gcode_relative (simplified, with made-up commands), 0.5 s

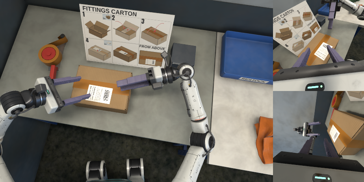R 512 -101 230, -12 98 -16, 2 -16 -99, 50. L 520 64 209, 35 -68 -64, -89 -46 0, 76. Base. Camera 268 -148 995, 27 -1 -96, -6 -100 0

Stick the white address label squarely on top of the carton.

T1 G91 G1 X-0.9 Y0.4 Z25.2 A0.4 B0.0 C-0.1 S76.3
T2 G91 G1 X-0.1 Y0.0 Z1.1 A0.0 B0.0 C0.0 S77.2
